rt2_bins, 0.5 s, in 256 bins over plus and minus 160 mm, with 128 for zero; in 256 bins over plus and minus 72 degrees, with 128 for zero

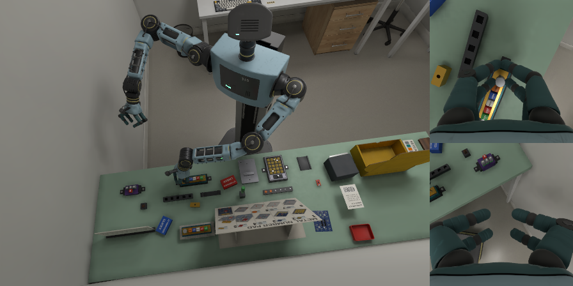R 483 -421 1040, 57 9 -82, 16 -99 1, 28, tips 19 -22 109, 19 22 109, -19 22 109, -19 -22 109. L 567 -98 886, 30 -19 -93, -52 -85 0, 0, tips 19 6 130, 19 -7 130, -19 -17 131, -19 14 131. Base. Camera 761 325 2055, -36 -28 -89, -52 85 -6

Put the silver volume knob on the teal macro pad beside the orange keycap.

0 128 128 128 128 128 128 191 128 128 128 128 128 128 128 128 128 128 128 128 130 126 126 128 128 128 255 128 128 128 128 128 128 128 128 128 128 128 128 128 128 128
